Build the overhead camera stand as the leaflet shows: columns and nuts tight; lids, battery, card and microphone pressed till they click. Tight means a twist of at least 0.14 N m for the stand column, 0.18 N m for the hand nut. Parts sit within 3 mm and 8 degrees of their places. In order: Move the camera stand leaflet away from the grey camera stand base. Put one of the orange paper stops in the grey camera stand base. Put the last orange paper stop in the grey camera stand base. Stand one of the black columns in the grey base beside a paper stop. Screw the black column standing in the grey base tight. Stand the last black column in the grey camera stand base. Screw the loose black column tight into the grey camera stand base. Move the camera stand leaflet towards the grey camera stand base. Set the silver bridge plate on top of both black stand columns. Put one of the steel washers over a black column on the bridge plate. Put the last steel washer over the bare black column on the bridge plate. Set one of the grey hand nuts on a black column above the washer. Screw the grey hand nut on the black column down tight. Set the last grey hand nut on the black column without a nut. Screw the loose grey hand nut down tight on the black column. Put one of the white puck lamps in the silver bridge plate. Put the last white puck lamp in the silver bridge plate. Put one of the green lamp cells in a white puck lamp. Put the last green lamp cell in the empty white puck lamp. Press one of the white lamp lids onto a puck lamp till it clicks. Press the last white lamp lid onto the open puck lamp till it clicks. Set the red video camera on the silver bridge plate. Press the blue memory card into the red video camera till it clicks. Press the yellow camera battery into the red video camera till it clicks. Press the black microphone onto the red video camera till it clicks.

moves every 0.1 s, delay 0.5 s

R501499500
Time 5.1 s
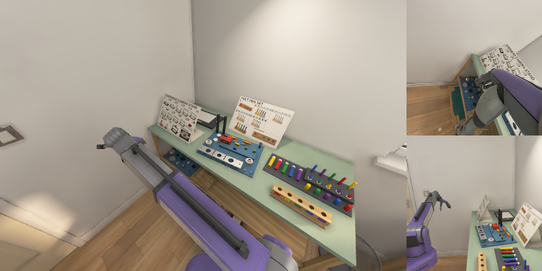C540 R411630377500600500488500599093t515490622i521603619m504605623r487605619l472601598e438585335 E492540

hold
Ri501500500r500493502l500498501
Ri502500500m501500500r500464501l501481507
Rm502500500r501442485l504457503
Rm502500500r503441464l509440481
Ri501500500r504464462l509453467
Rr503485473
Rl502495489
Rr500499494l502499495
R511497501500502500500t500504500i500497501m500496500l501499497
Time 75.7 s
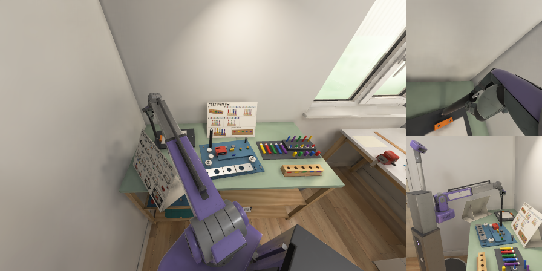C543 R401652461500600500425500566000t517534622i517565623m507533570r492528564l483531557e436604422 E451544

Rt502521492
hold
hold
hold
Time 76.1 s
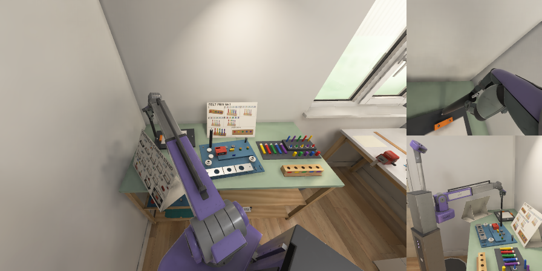C543 R401652461500600500425500566000t519534622i517565623m507533570r493528565l483531559e436604422 E451544

R501499499
R502502499
R502504498
R503504498
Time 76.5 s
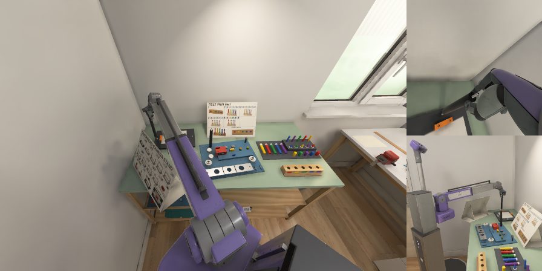C543 R401652461500600500425500566000t519534622i517565623m507533570r493528565l483530560e436604422 E451544

R503503498
R503504499
R502504499
R501503499
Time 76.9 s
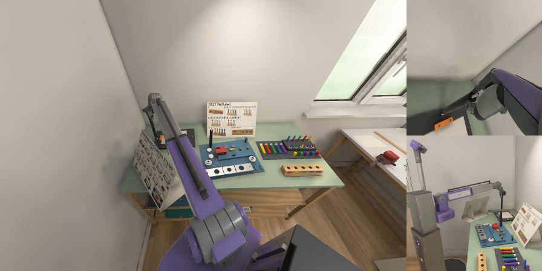C543 R401653460500600500425500566000t519534622i517565623m507533570r493528565l483530560e436604422 E451544

R501502499
R501502499
R501502498
R501502497
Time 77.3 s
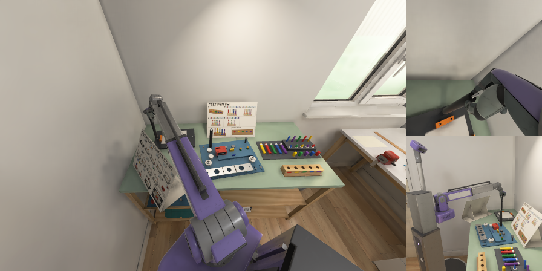C543 R402655460500600500425500566000t519534622i517565623m507533570r493528565l483530560e437607422 E451544

R501503497
R501499501
hold
hold
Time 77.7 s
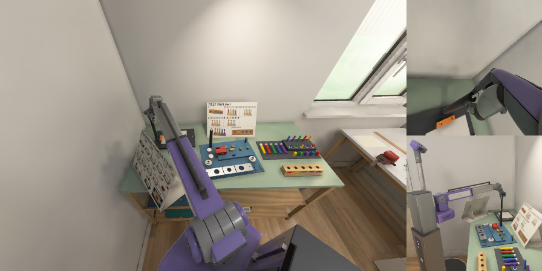C543 R402657460500600500425500566000t519534622i517565623m507533570r493528565l483530560e437608422 E451544

hold
hold
hold
R500493502
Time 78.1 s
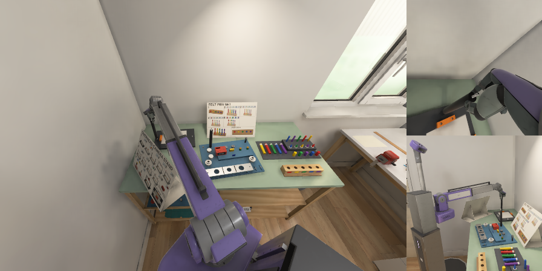C543 R402657460500600500425500566000t519534622i517565623m507533570r493528565l483530560e437608422 E451544

R499487505
R499486507
R500489506
R500493504
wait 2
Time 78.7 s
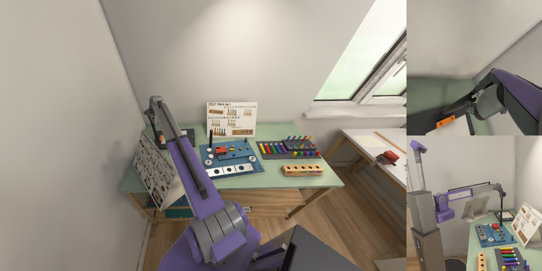C543 R402656460500600500425500566000t519534622i517565623m507533570r493528565l483530560e437608422 E451544

hold
hold
hold
hold
